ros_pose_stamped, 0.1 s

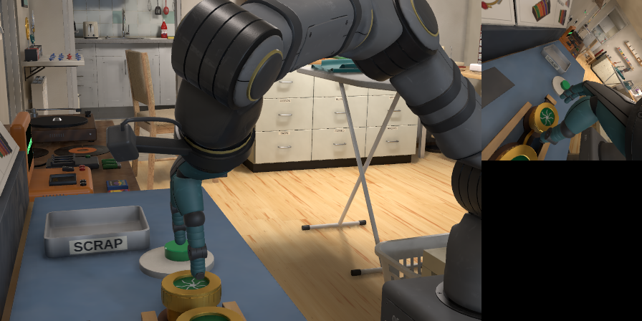R 488 78 96, 0 -1 -100, -4 -100 1, 69, tips 13 -2 105, 18 80 105, 3 81 105. Camera 585 605 306, -26 -94 -23, -96 26 1
pose: {position: {x: 0.4883, y: 0.0782, z: 0.0965}, orientation: {x: 1.000, y: -0.019, z: 0.000, w: 0.003}}
gripper: {position: 0.0694}
thumb: {thumb_x: 0.0127, thumb_y: -0.0015, thumb_z: 0.1047}
index: {index_x: 0.0177, index_y: 0.0804, index_z: 0.1055}
middle: {middle_x: 0.0035, middle_y: 0.0806, middle_z: 0.1052}

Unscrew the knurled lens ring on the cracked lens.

pose: {position: {x: 0.4881, y: 0.0775, z: 0.0864}, orientation: {x: 0.993, y: -0.117, z: 0.000, w: 0.003}}
gripper: {position: 0.0686}
thumb: {thumb_x: 0.0127, thumb_y: -0.0002, thumb_z: 0.1046}
index: {index_x: 0.0177, index_y: 0.0795, index_z: 0.1055}
middle: {middle_x: 0.0034, middle_y: 0.0802, middle_z: 0.1053}
